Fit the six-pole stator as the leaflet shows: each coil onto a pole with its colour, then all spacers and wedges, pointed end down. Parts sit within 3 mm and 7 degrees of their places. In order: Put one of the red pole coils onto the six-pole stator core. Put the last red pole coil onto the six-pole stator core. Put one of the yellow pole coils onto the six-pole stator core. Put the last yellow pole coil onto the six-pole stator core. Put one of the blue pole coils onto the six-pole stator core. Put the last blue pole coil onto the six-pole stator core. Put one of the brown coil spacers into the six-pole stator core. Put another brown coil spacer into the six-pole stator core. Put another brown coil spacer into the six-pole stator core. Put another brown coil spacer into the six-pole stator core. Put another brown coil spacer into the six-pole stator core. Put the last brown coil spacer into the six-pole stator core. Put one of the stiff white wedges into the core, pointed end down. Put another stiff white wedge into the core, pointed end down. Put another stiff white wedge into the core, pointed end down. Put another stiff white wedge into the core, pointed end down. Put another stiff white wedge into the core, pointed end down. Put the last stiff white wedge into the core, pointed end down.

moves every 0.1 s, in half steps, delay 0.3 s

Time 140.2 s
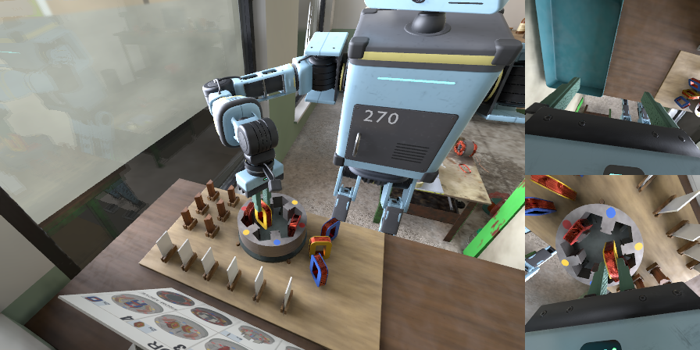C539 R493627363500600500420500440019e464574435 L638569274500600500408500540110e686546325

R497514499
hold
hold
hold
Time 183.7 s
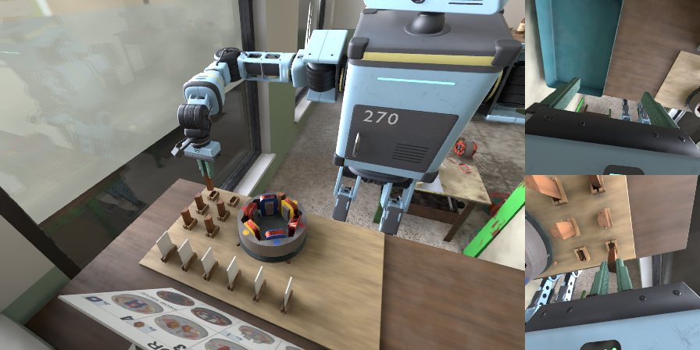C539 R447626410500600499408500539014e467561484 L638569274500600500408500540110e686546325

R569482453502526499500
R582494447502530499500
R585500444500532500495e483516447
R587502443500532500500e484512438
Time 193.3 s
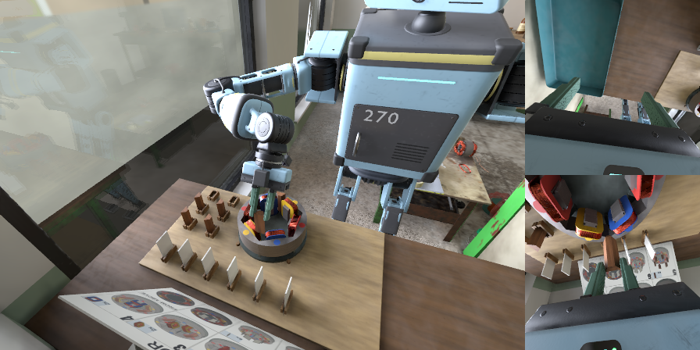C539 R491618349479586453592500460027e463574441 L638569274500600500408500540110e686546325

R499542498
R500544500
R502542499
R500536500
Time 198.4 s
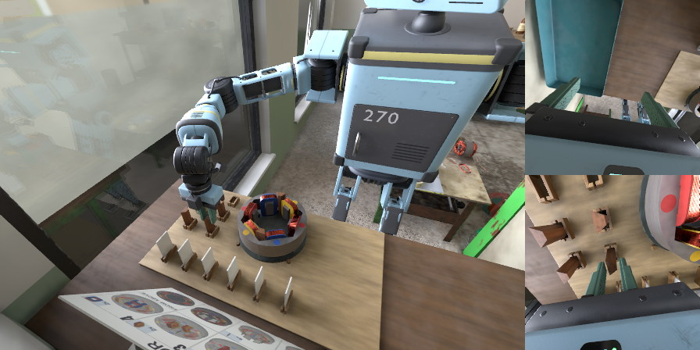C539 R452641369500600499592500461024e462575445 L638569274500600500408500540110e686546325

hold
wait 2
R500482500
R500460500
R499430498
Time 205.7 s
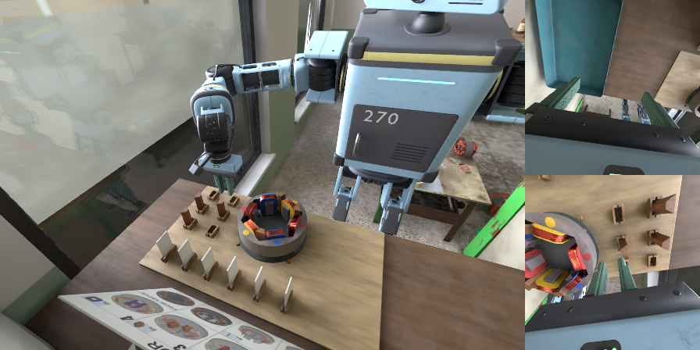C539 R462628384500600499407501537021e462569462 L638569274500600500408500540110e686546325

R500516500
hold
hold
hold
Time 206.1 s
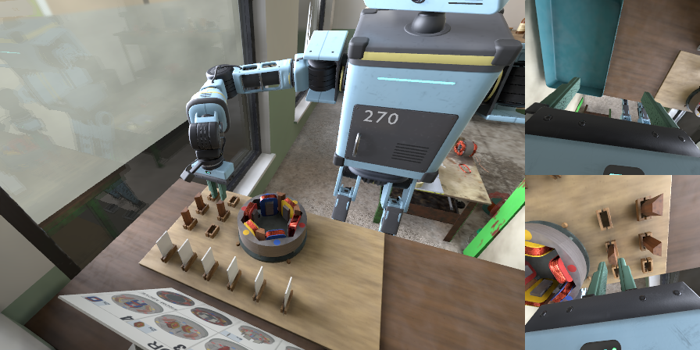C539 R459634385500600500408500539021e462570462 L638569274500600500408500540110e686546325

hold
R502508499
R502516499
R500524500499500498500
R499526498
R500522500
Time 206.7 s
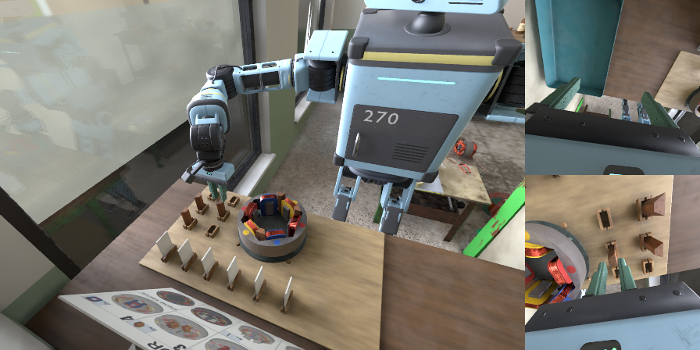C539 R459636385500600500408500539021e462571462 L638569274500600500408500540110e686546325

R500516500
R500508500
hold
hold
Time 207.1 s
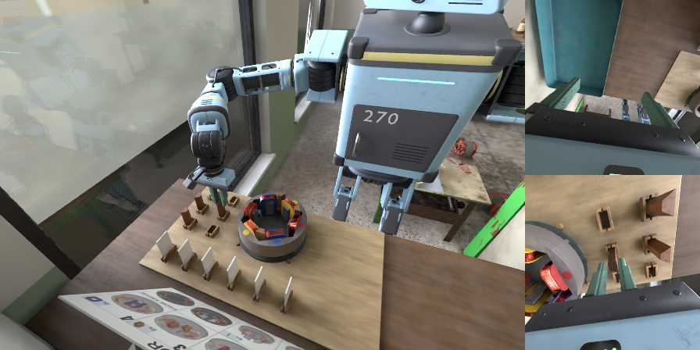C539 R459640385500600499408501539021e462572461 L638569274500600500408500540110e686546325

R500500500500500500487
hold
hold
hold
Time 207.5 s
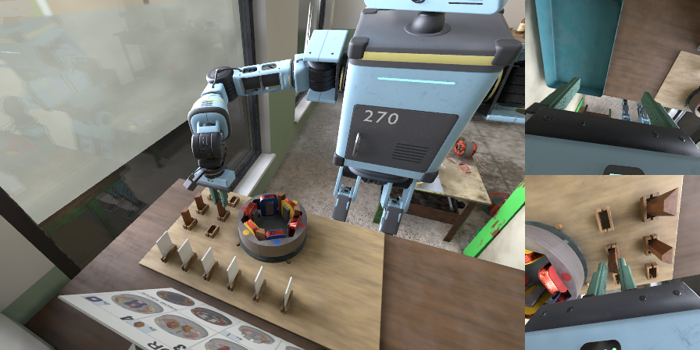C539 R459641385500600499408501539015e462572461 L638569274500600500408500540110e686546325

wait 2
R500484500
R500464500
R500436500
R502416499
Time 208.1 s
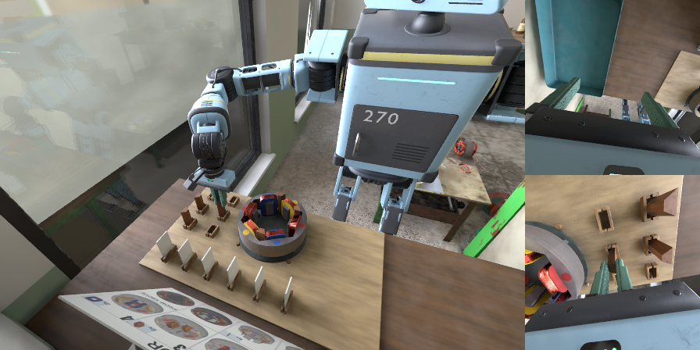C539 R459640385500600499408501539014e462572461 L638569274500600500408500540110e686546325

R506408500500502500500e499474503
R515416500500508500500
R539436496500520500500
R565462494502534499500
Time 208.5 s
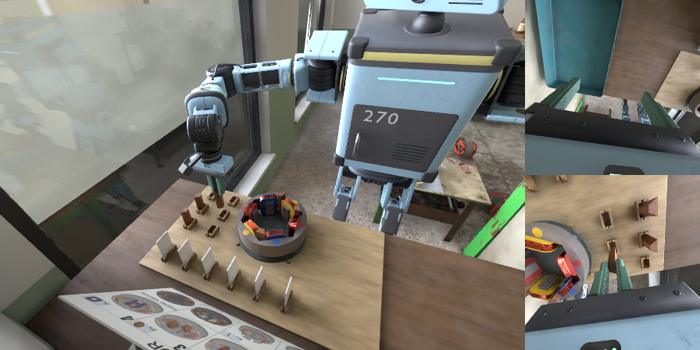C539 R460623385500600499408501540014e462568463 L638569274500600500408500540110e686546325

R586484494502544499500
R594496493500550500500
R588506493500546500500
R572512494499538498500
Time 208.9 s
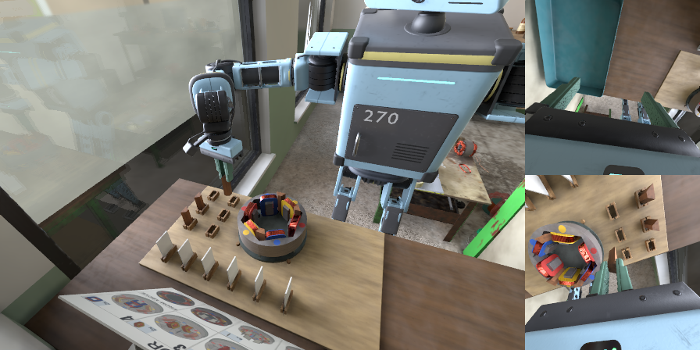C539 R472614384500600499420500560014e461566461 L638569274500600500408500540110e686546325

R543518497501524497500
R520520498
R508514499500504500500
hold
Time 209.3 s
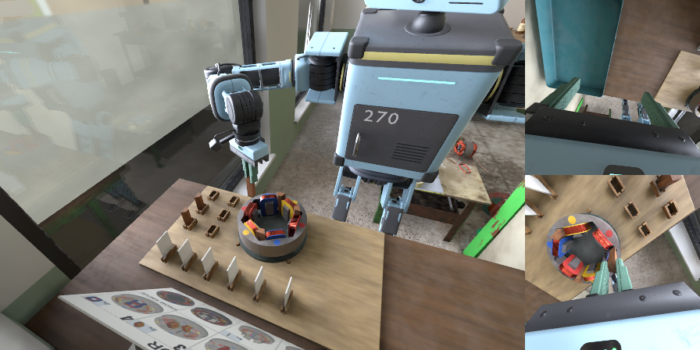C539 R487616383500600499439501579014e461568456 L638569274500600500408500540110e686546325

hold
hold
hold
hold
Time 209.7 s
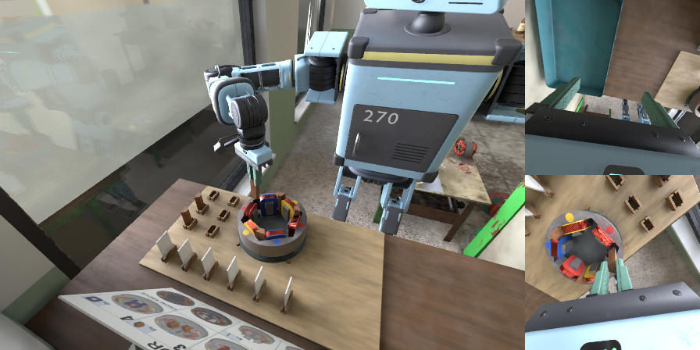C539 R488618383500600499440501580014e461569455 L638569274500600500408500540110e686546325

hold
R497512499
R497526499497498499500
R499540498
R500546500
R500550500
R500548500e500506500
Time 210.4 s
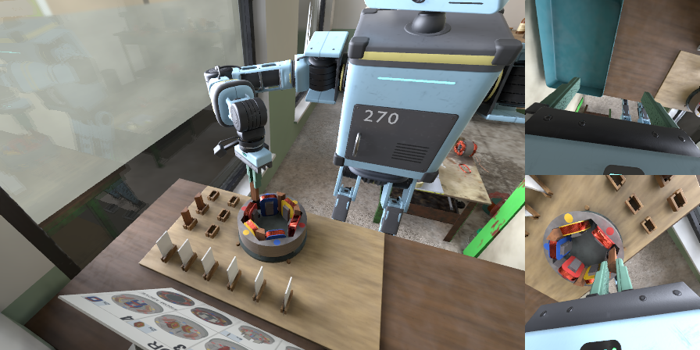C539 R488621383501600498440502580014e461570456 L638569274500600500408500540110e686546325

R500542500
R500532500
R502516499
R500506500
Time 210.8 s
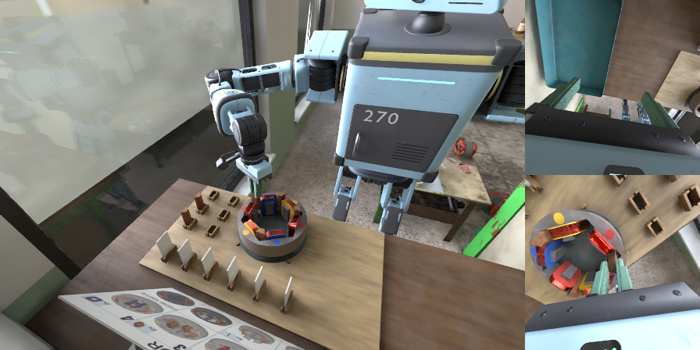C539 R488632383501600498440502580014e461572456 L638569274500600500408500540110e686546325

hold
hold
hold
R500502500500500500510
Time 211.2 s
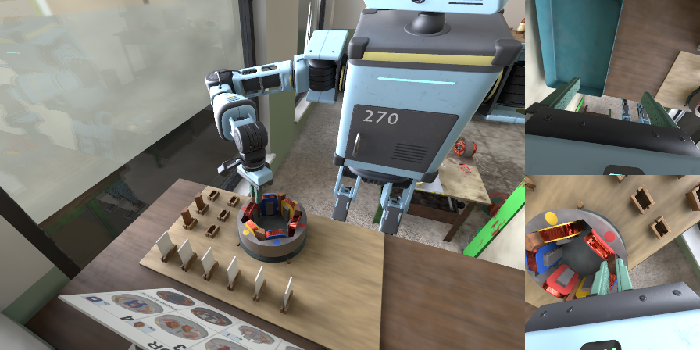C539 R488635383501600498440502580014e461572456 L638569274500600500408500540110e686546325

R500502500500500500507
hold
hold
hold
hold
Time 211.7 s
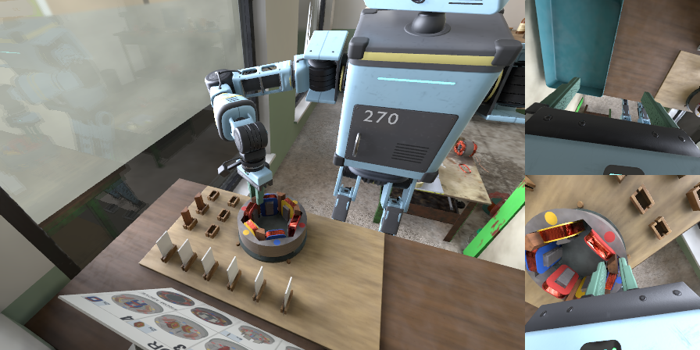C539 R488635382501600498440502580021e461573456 L638569274500600500408500540110e686546325

R498484501
R496468501
R487458504500496500500
R473460507500492500500
R445476511500484500500
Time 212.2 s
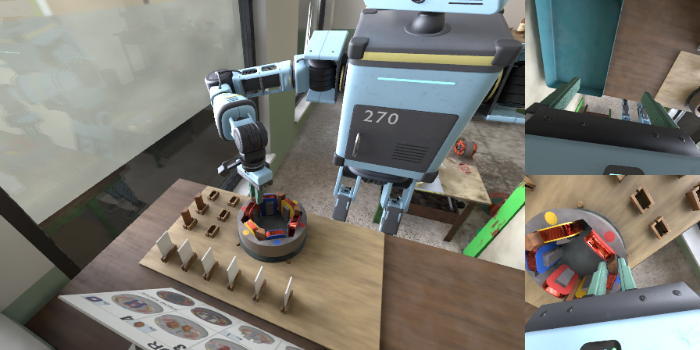C539 R488633383501600498440502580021e461572456 L638569274500600500408500540110e686546325

R421492517502476499500
R408500521502472499500
R404502522500470500500
R400502521501470502500
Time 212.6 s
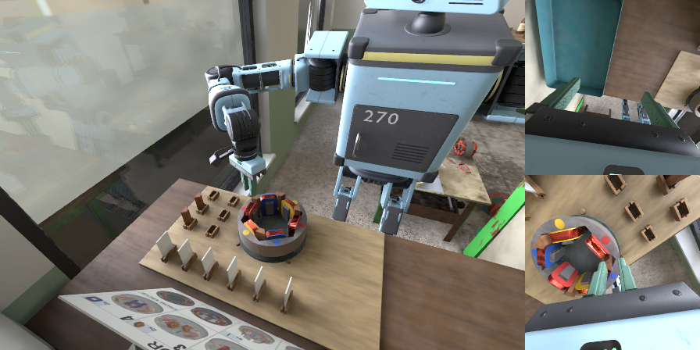C539 R479626385501600498433502574021e462569462 L638569274500600500408500540110e686546325

R402502521501470502500
R406502521501470502500
R414504519501472502503
R431518516499478503500
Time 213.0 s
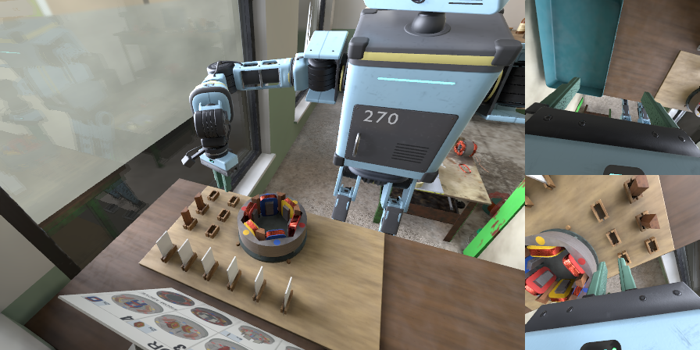C539 R458627389501600499418501558021e462567467 L638569274500600500408500540110e686546325

R453532511498484501500
R475534506
R490528501
R498516501501500502500
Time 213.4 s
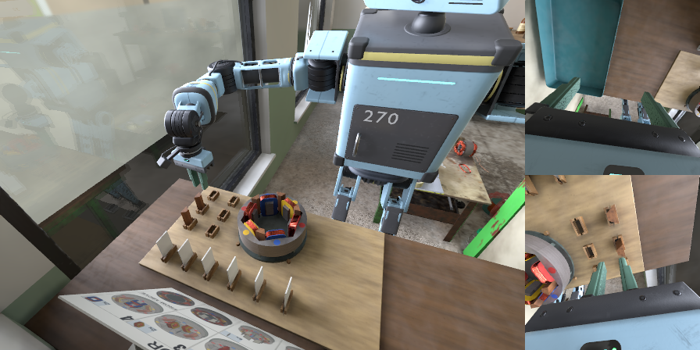C539 R441629393500600499409501542024e462568467 L638569274500600500408500540110e686546325

hold
hold
hold
hold
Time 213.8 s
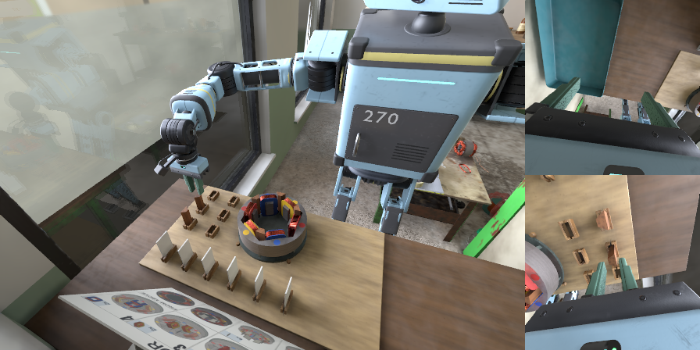C539 R439634394500600499408500540024e462569467 L638569274500600500408500540110e686546325

R502512499
R502526499
R502532499500498500500
R502528499
R500516500
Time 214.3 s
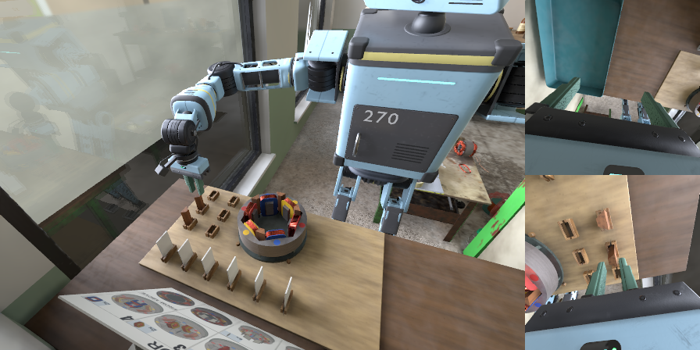C539 R440636394500600499408500540024e462569466 L638569274500600500408500540110e686546325

R501506502
hold
R500500500500500500484
hold
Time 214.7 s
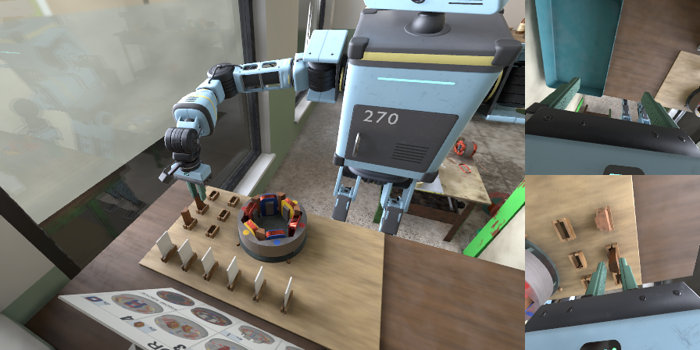C539 R440641393500600499408500539024e462570466 L638569274500600500408500540110e686546325

hold
hold
hold
hold
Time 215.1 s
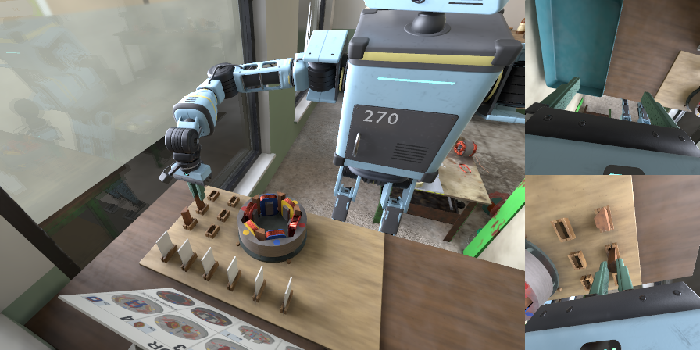C539 R440641393500600499408500539014e462570466 L638569274500600500408500540110e686546325

R500484500
R500464500
R500436500
R500418500
R503410497502498499500e499476503
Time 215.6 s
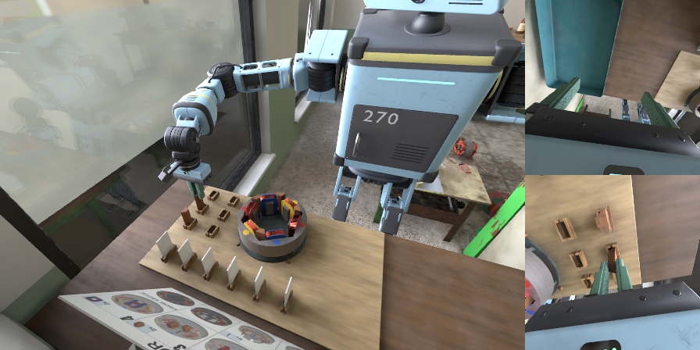C539 R440637393500600499408500539014e462569467 L638569274500600500408500540110e686546325

R512414492502496499500
R531434480500488500500
R550460467500482500500
R569482453500476500500
